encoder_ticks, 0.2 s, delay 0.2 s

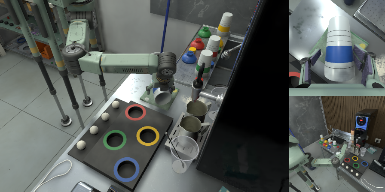R joints 56 93 -87 84 -67 98 -102, 732 -72 844, -24 26 -94, 73 68 0, 92. Torso joints 613. Base. Camera 1066 -710 1578, -37 57 -73, 84 55 0
2680,3103,1061,3003,1282,3165,886,92,613,0,0,2048

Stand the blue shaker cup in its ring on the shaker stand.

2646,3072,1065,2886,1343,3228,827,92,613,0,0,2048
